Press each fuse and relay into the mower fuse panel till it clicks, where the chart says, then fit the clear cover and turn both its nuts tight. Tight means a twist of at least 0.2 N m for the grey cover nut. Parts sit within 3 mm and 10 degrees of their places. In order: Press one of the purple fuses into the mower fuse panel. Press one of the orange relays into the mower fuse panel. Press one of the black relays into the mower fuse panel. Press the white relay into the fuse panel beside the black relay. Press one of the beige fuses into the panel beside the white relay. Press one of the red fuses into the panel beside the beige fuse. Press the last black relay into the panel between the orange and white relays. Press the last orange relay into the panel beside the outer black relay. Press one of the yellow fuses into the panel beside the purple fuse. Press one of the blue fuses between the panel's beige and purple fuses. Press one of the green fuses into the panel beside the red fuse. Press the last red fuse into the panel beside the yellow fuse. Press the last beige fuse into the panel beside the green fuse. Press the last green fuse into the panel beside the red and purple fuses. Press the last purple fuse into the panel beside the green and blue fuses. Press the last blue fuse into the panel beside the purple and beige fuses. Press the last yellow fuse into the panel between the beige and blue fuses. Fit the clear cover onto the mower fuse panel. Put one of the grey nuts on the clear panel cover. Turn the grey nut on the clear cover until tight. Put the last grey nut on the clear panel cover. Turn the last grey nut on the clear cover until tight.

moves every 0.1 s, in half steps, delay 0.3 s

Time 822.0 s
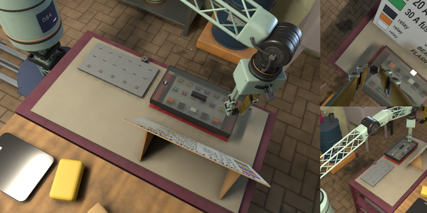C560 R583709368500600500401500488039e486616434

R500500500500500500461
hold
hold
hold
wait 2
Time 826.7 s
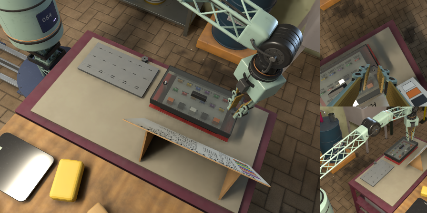C560 R583709368499600501537501407025e486618433

R502500501497570501513
R502500501497538501500
hold
hold
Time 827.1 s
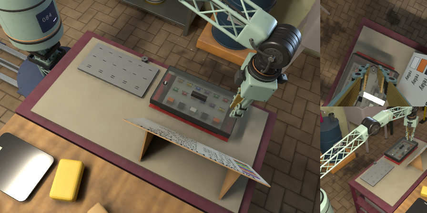C560 R583709368500600501470501405025e485616434

hold
R500500500500500500500
R500500500500484500500
R500500500500452500500
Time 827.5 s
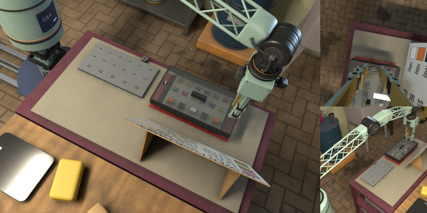C560 R584709369500600500461500408038e486616434

R500500500500426500500
R500500500500434500500
R498500499500454500500
R500500500500468500500
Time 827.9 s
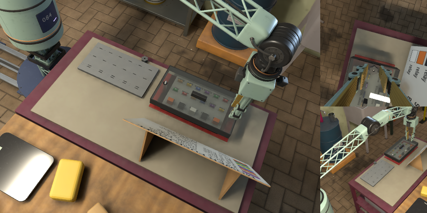C560 R584709369500600500481500402038e486616434

R500500500500472500500
R500500500500472500500
R500500500500472500500
R500500500500472500500
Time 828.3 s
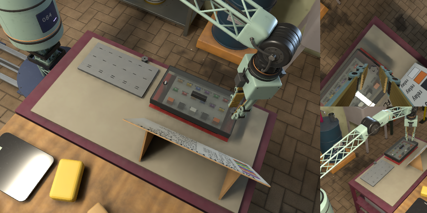C560 R583709368500600500512500401038e486616434

R500500500500470500500
R500500500500452500500
R500498500500430500500
R500500500500418500500
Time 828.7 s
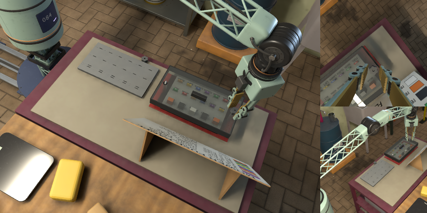C560 R584709368500600500532500405038e486616434

R500500500500414500500
R500500500500414500500
R500500500500414500500
R500500500500414500500
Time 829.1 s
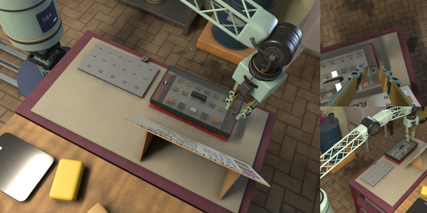C560 R583709368500600500570500429038e486616434

R500500500500414500500
R500500500500414500500
R500500500500414500500
R500500500500414500500
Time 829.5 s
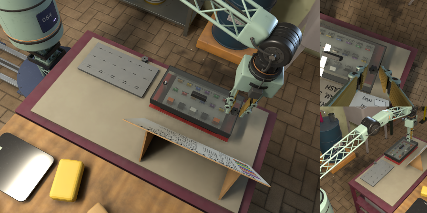C560 R584709368500600500600500491038e486616434

R500500500500416500500
R500500500498414499500
R500500500498414499500
R499500502500414500500
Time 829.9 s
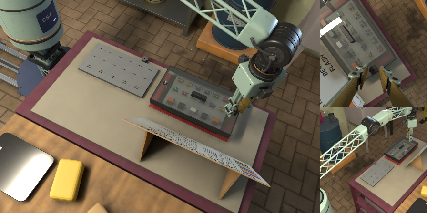C560 R584709368500600500587500550038e486616434

R500500500500414500500
R500500500500414500500
R500498500500414500500
R501500498500414500500
